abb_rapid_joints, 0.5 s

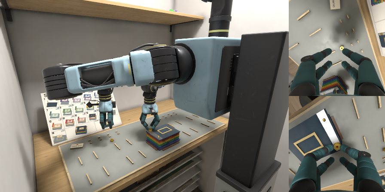R joints 81 6 -105 97 -101 75 -152, 356 55 98, 0 0 -100, 42 91 0, 13, tips 19 -15 130, 19 15 131, -19 14 130, -19 -14 131. L joints 75 58 -91 105 -101 79 18, 457 253 127, 0 0 -100, 87 -49 0, 24, tips 18 20 131, 19 -20 131, -19 -20 131, -19 20 131. Torso joints 746. Base. Camera -256 520 501, 78 -55 -29, -58 -81 -1
T_ROB_R: MoveAbsJ [80.9,6.4,-105.4,96.5,-101.3,74.9,-152.0], vmax, fine, tool0;
T_ROB_R: g_MoveTo 13.4;
T_ROB_R: Set_thumb [18.9,-14.6,130.4];
T_ROB_R: Set_index [18.6,15.0,130.5];
T_ROB_R: Set_middle [-18.6,14.4,130.1];
T_ROB_R: Set_ring [-18.6,-14.2,130.5];
T_ROB_L: MoveAbsJ [75.1,58.2,-90.6,104.8,-101.3,79.0,18.2], vmax, fine, tool0;
T_ROB_L: g_MoveTo 24.3;
T_ROB_L: Set_thumb [18.4,20.4,131.4];
T_ROB_L: Set_index [18.6,-20.1,131.3];
T_ROB_L: Set_middle [-18.6,-20.2,131.4];
T_ROB_L: Set_ring [-18.6,20.4,130.9];
Set_torso [746.1];
Set_base [0.0,0.0,0.0];

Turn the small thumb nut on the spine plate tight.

T_ROB_R: MoveAbsJ [75.5,9.8,-101.8,101.2,-107.1,78.9,-88.8], vmax, fine, tool0;
T_ROB_R: g_MoveTo 0.0;
T_ROB_R: Set_thumb [18.9,-11.6,129.4];
T_ROB_R: Set_index [18.6,8.0,128.5];
T_ROB_R: Set_middle [-18.6,8.4,128.1];
T_ROB_R: Set_ring [-18.6,-7.2,128.5];
T_ROB_L: MoveAbsJ [75.0,58.1,-90.6,104.7,-101.3,79.0,18.1], vmax, fine, tool0;
T_ROB_L: g_MoveTo 24.5;
T_ROB_L: Set_index [18.6,-20.0,131.3];
T_ROB_L: Set_middle [-18.6,-20.1,131.4];
T_ROB_L: Set_ring [-18.6,20.3,131.6];
Set_base [0.1,0.0,0.0];
